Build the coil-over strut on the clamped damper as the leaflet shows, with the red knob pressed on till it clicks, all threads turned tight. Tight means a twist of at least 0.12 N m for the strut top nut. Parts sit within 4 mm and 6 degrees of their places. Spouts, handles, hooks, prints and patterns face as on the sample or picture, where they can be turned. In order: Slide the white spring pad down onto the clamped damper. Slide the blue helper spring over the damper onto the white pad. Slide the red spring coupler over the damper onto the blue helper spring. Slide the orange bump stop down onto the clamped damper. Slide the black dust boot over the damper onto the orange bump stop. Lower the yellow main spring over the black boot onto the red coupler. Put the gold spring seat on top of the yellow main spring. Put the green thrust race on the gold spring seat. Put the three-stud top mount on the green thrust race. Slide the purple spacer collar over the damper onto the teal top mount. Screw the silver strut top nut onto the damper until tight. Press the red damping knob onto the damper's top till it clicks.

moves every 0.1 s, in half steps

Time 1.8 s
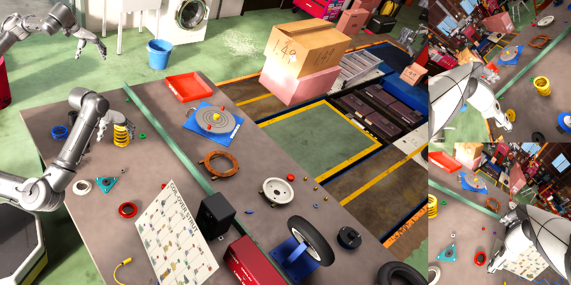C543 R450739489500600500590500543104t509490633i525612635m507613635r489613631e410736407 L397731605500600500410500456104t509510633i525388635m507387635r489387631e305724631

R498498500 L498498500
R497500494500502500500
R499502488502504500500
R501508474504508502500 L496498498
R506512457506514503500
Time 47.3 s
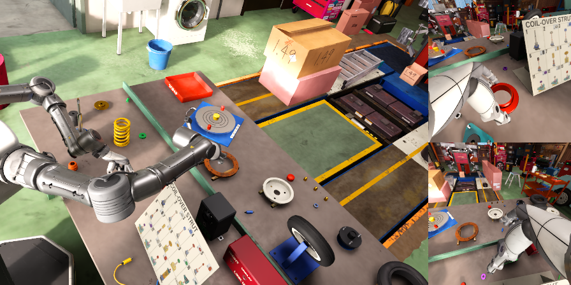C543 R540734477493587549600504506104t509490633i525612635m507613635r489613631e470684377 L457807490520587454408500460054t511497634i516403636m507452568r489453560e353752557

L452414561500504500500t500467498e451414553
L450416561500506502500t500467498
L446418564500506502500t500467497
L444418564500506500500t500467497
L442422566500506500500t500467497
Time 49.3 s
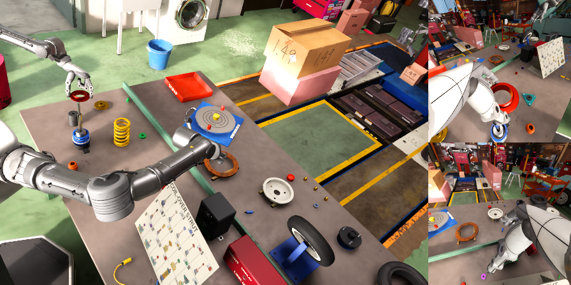C543 R540734477493587549600504506104t509490633i525612635m507613635r489613631e470684377 L395754561510586451402500479054t511497634i518403636m507452568r489453560e278698572

L469514535500504502500t500467498
L480510520t501467498
L489506511t501467498
L494502503t501467498
L496500500t501467498
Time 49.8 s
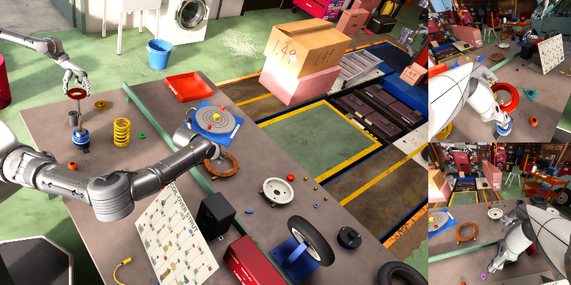C543 R540734477493587549600504506104t509490633i525612635m507613635r489613631e470684377 L391757567509587451402499481054t511497634i518403636m507452568r489453560e276702572

Lt501467497
Lt501467497
Lt501467498
Lt501467498
L498504498t501467498
L498516498t501467498
L496538498t501467498
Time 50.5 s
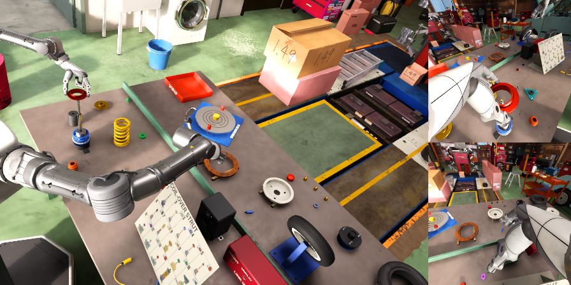C543 R540734477493587549600504506104t509490633i525612635m507613635r489613631e470684377 L391758567509587451402499481054t511497634i518403636m507452568r489453560e276703572

L496562500t501467498
L496584500t501467497e513536511
L498596498t502467497e517542512
L498600498t502467498e517548512
L498604498t502467498e519552512
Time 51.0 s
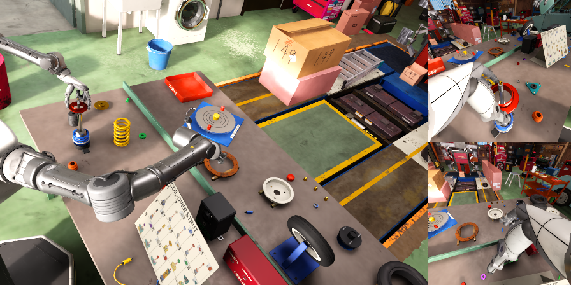C543 R540734477493587549600504506104t509490633i525612635m507613635r489613631e470684377 L391780567508586450402499481054t511497634i518402636m507452568r489453560e278712575

L498604498t502468498e519552510
L498602500t502467498e523556510
L498596500t502467498
L498588500t502467498
L496572500t502467498
